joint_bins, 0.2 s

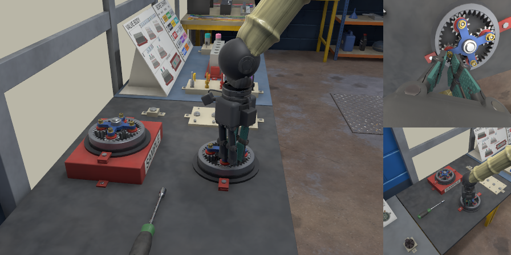R joints 151 18 14 123 -39 -37 64, 614 -203 70, 1 0 -100, -47 -88 0, 15. Torso joints 560. Base. Camera 456 475 509, 32 -82 -47, -93 -36 0

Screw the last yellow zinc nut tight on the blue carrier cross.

123 149 140 129 100 114 57 33 128 128 128 128
